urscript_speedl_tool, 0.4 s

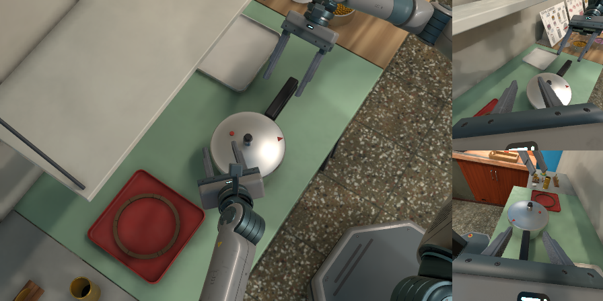R 107 1231 692, -44 60 -67, -83 0 55, 80. L -46 1168 484, -17 55 82, 98 -1 21, 55. Base. Camera 2251, -3 92 38, 100 3 0

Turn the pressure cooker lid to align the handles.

halt
